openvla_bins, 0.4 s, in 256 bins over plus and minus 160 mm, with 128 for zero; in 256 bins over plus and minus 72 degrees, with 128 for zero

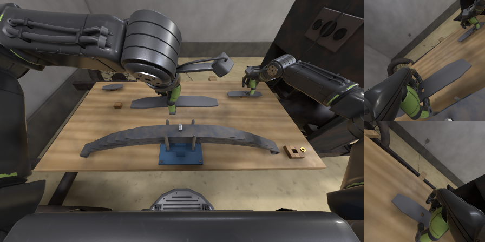R 348 -166 667, 0 61 79, -3 -79 61, 34, tips 16 13 110, 15 81 111, 6 43 74, -10 40 66, -22 39 59. L -25 -52 374, -1 61 79, 1 79 -61, 23, tips 16 -22 107, 16 -74 108, 6 -45 63, -10 -43 56, -22 -42 51. Base. Head 0 52. Camera 467, 0 -61 -79

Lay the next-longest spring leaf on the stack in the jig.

128 128 128 128 128 128 90 128 128 128 128 128 128 128 128 128 128 128 128 128 128 128 131 154 107 128 128 128 20 128 128 128 128 128 128 128 128 128 128 128 128 128 128 128 128 128 128 128 128
